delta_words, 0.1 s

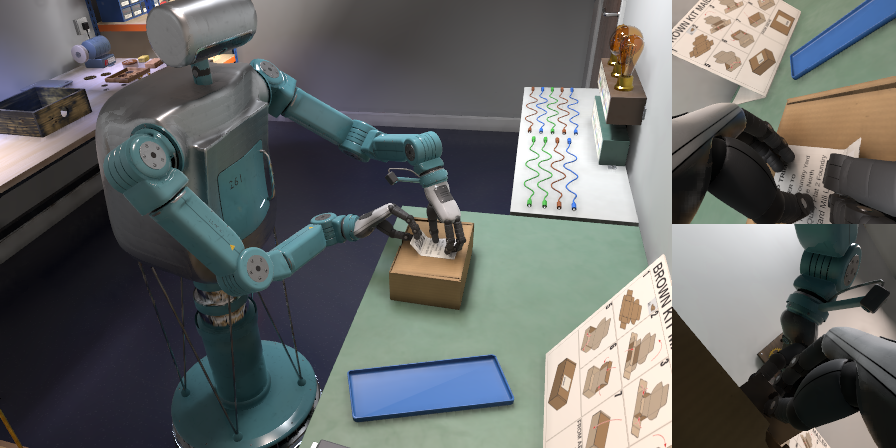R 128 718 1092, 82 40 -41, 43 -90 -3, 0, tips 16 39 125, 21 52 124, 4 51 125. L 188 728 1064, 0 100 -1, -45 1 89, 37, tips 16 -20 125, 21 -71 125, 4 -71 125. Base. Camera 1582, -4 52 85, 100 8 0

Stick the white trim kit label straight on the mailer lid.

R up 5 away 1 tipaway 0t500503499i500498499m500498499 L left 1 down 16 away 3 tipaway 0 close 1t498497500i500499500m500497501 B500500500
